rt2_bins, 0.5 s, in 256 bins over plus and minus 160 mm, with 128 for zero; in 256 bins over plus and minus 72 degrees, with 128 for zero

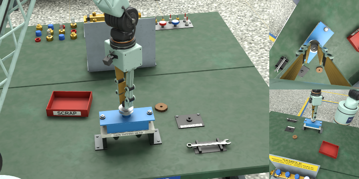R 98 -627 199, 0 0 -100, 99 -14 0, 28. Base. Camera -879 233 1137, 60 -56 -57, -69 -72 -3

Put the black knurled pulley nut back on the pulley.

0 128 128 122 128 128 120 255 128 128 128
